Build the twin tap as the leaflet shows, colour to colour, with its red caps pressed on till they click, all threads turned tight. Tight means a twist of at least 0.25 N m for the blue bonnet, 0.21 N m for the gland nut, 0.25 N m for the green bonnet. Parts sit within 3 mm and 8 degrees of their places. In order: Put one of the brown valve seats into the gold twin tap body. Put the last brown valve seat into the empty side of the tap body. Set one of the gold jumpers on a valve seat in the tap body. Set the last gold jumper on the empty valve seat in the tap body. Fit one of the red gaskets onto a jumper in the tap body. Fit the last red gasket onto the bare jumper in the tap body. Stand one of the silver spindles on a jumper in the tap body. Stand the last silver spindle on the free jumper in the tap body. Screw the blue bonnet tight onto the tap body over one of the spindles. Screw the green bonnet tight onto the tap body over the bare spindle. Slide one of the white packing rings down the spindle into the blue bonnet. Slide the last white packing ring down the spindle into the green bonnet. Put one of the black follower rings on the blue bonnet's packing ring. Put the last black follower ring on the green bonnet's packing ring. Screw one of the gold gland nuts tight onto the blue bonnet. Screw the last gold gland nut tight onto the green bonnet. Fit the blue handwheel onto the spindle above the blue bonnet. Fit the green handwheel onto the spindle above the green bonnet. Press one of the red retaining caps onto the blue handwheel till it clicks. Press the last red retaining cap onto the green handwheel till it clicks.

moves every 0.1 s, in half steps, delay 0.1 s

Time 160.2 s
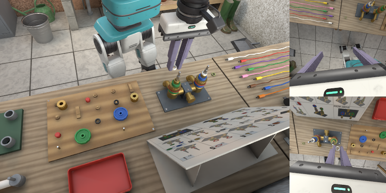C556 R525598346499600500404499471019e452536358 L575565437500600500418500443128e600519504

R515506500500496500500
R506504500500498500500
hold
R498500499
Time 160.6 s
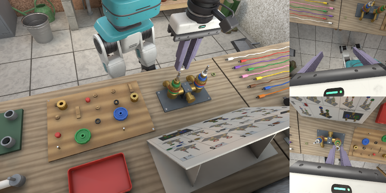C556 R530599346500600500405500468019e456536359 L575565437500600500418500443128e600519504

hold
hold
R500512500
R500522500
